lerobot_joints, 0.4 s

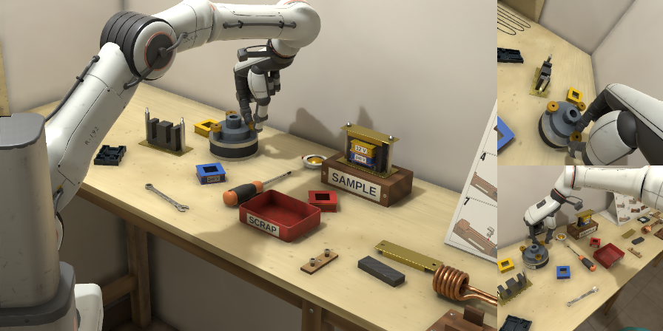R joints 47 43 59 15 81 -105, 643 -422 86, 1 -1 -100, 92 40 0, 8, tips 22 47 177, 22 88 178, 9 64 89, -14 61 79, -31 59 72. Torso joints 371. Base. Camera -1066 -263 799, 90 -8 -43, -8 -100 1
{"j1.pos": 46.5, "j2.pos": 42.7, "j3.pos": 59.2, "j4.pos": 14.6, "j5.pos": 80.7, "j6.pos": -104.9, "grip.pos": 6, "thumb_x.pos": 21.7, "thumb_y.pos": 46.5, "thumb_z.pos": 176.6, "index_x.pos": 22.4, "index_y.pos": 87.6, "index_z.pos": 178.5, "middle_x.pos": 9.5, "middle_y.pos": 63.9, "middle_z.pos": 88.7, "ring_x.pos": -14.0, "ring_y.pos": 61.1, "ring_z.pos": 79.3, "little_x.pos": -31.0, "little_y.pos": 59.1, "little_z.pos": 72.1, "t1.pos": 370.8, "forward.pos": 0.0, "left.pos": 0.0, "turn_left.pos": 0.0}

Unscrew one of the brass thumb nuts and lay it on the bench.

{"j1.pos": 45.2, "j2.pos": 34.8, "j3.pos": 71.7, "j4.pos": 18.5, "j5.pos": 62.0, "j6.pos": -83.3, "grip.pos": 7, "thumb_x.pos": 21.6, "thumb_y.pos": 45.3, "thumb_z.pos": 176.7, "index_x.pos": 22.2, "index_y.pos": 89.4, "index_z.pos": 178.4, "middle_x.pos": 9.4, "middle_y.pos": 63.0, "middle_z.pos": 89.2, "ring_x.pos": -14.2, "ring_y.pos": 61.6, "ring_z.pos": 78.9, "little_x.pos": -30.4, "little_y.pos": 59.1, "little_z.pos": 72.1, "t1.pos": 370.8, "forward.pos": 0.0, "left.pos": 0.0, "turn_left.pos": 0.0}
